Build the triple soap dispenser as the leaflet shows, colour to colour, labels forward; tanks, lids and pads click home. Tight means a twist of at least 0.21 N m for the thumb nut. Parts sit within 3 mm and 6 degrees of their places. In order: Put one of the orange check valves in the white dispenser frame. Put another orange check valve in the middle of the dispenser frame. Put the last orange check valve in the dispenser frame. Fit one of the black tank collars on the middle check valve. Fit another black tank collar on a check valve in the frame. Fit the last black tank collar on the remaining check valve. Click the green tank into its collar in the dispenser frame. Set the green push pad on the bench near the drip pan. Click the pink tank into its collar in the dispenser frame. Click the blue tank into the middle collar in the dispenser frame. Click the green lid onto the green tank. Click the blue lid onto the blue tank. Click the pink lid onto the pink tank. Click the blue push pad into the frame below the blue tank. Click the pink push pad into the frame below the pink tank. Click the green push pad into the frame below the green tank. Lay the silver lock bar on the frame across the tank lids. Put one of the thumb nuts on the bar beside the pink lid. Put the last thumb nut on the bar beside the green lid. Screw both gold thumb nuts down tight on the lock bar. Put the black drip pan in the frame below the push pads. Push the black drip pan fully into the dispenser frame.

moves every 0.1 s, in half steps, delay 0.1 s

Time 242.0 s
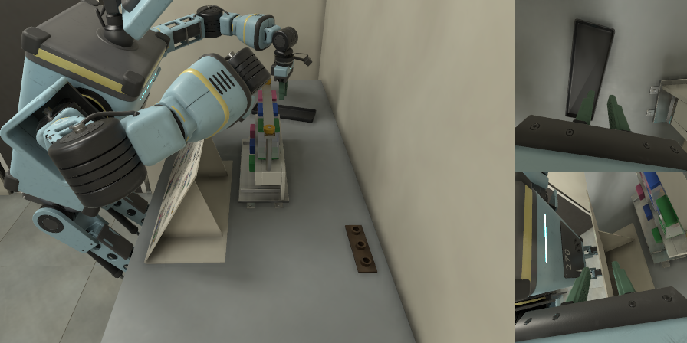C537 R473602439459571557586550500039e447569347 L523650563500600500469500405025e456589601

R483526501
R479534500
R479538500
R481536500
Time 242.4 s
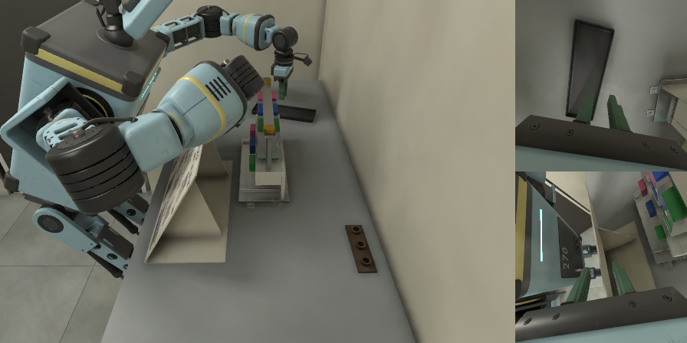C537 R470607439459571557587550501039e446571346 L523650563500600500469500405025e456589601

R485528499
R492514499
R496504499
hold
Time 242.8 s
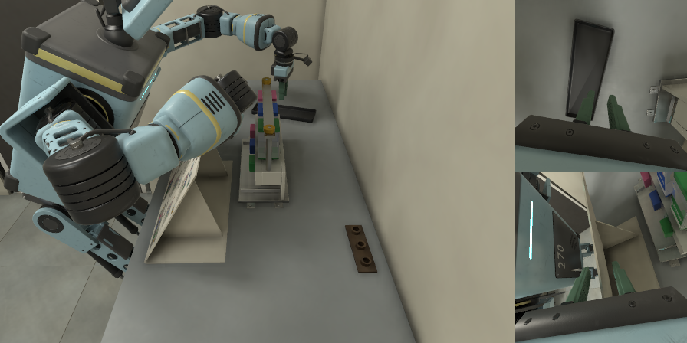C537 R466613439459571557587550501039e445574344 L523650563500600500469500405025e456589601

R500500500500500500461
hold
hold
hold
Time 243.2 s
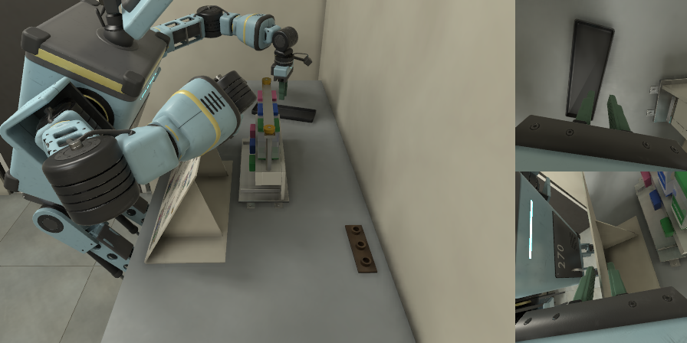C537 R466613439459571557587550501016e445574344 L523650563500600500469500405025e456589601

hold
hold
hold
hold
R500492487
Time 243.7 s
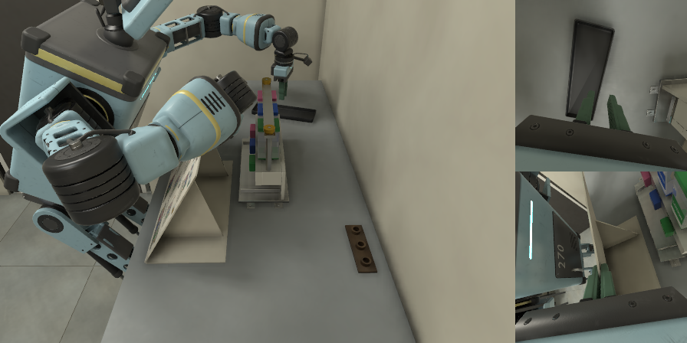C537 R466613439459571557587550501003e445574344 L523650563500600500469500405025e456589601

R501482471
R500480448
R499484426e451516469
R501490414e445522467
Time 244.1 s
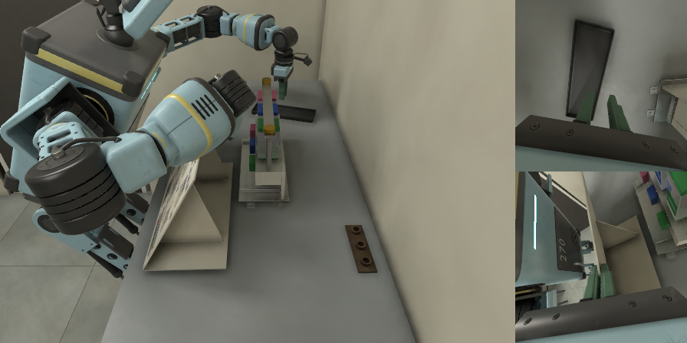C537 R466610430459571557587549501003e441575341 L523650563500600500469500405025e456589601

R501494408e445528469
R499500407
R501502408
R499506411
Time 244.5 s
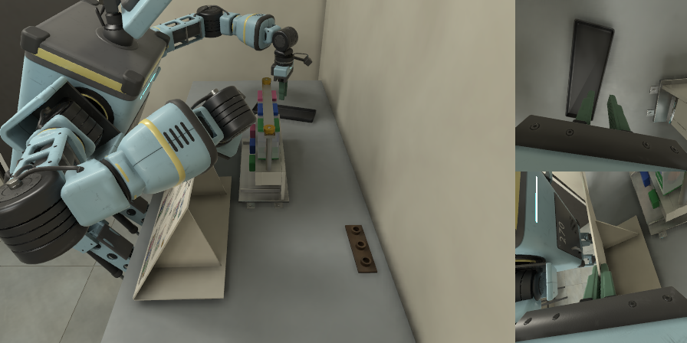C537 R466609410459571557587549501003e429581334 L523650563500600500469500405025e456589601

R499510420
R499514445
R502516469
R502510486
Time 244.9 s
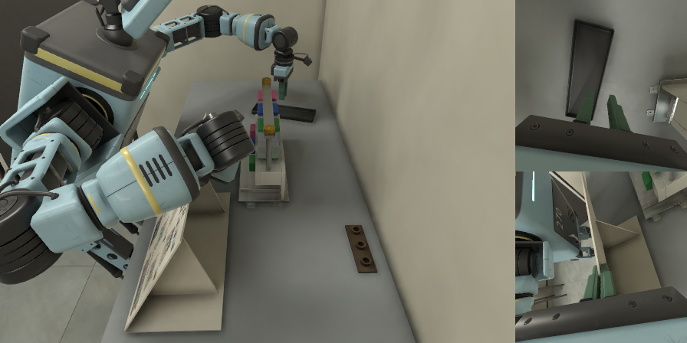C537 R466612395459571557587549501003e420587331 L523650563500600500469500405025e456589601

hold
hold
L498518499
L498538499
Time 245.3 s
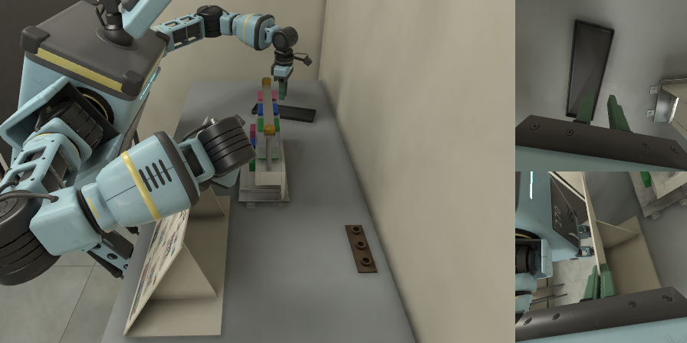C537 R466613394459571557587550501003e420588331 L523650563500600500469500405025e456589601

L500556500
L500564500
L500562500e506518496
L500552500
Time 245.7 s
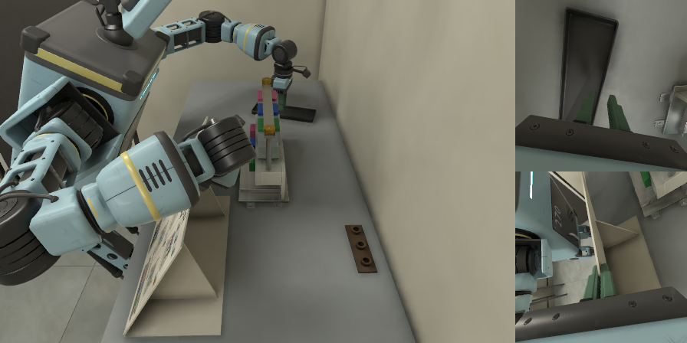C537 R466613394459571557587550501003e420588331 L523663563499600500469500405025e457594600

L498540499
L497530501
L500514500
hold
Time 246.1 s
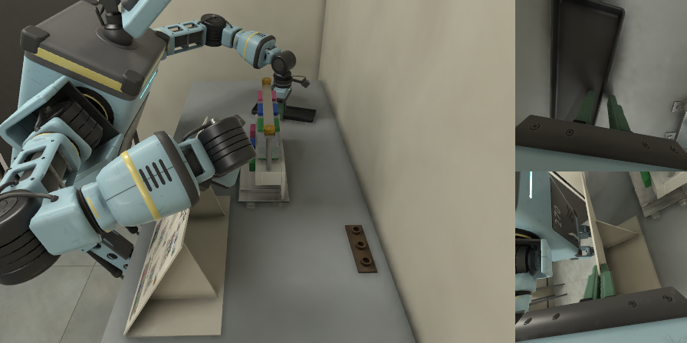C537 R466613394459571557587550501003e420587331 L523671563499600500469499405025e458597600

L500500500
L500500500500500500475
hold
L500500500
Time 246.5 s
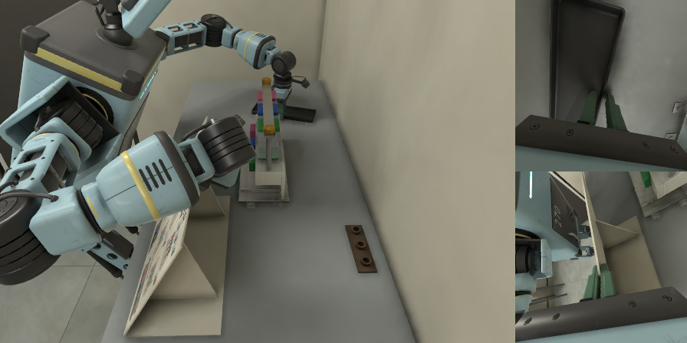C537 R466613394459571557587550501003e420587331 L523671563500600500469499405010e458597600

hold
hold
hold
L500480500
L500458500
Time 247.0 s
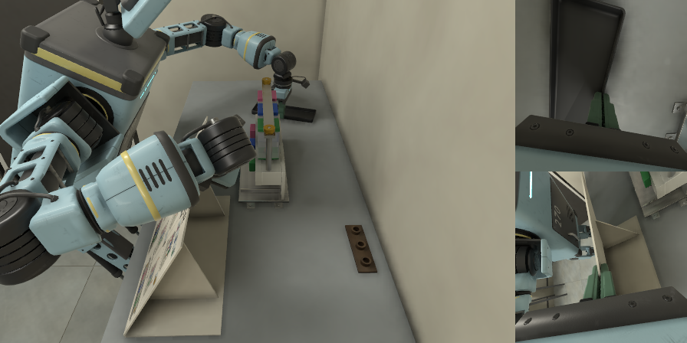C537 R466613394459571557587550501003e420587331 L523671563499600500469499405002e458597600

R498500499 L500432500499500497500
L498414499499502496500e483464513
L495402496498504493500e484458511
L490400492499504491500
